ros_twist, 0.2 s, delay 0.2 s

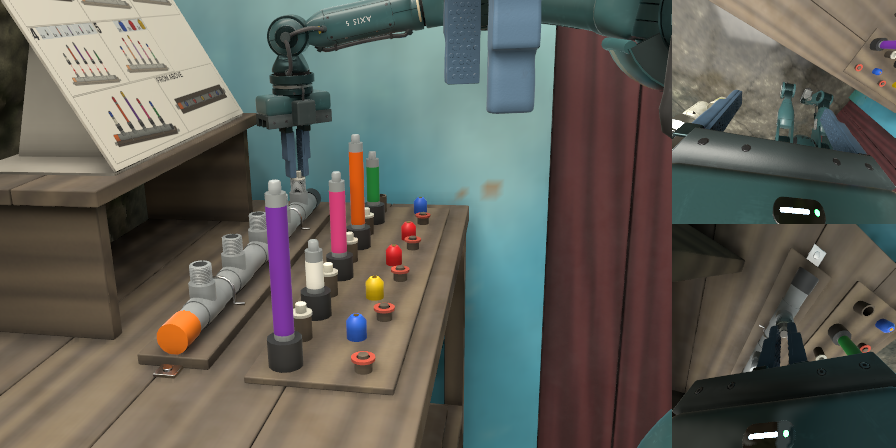R 501 -549 99, 0 0 -100, -88 -48 0, 11. L 368 224 321, 0 0 -100, 0 -100 0, 110. Base. Camera 453 629 365, -1 -96 -29, -100 2 -4

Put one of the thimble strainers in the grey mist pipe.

right_twist: {linear: {x: 0.000, y: 0.000, z: 0.000}, angular: {x: 0.00, y: 0.00, z: 0.00}}
right_gripper: {position: 0.028}
left_twist: {linear: {x: 0.000, y: 0.000, z: 0.000}, angular: {x: 0.00, y: 0.00, z: 0.00}}
left_gripper: {position: 0.110}
cmd_vel: {linear: {x: 0.000, y: 0.000}, angular: {z: 0.00}}
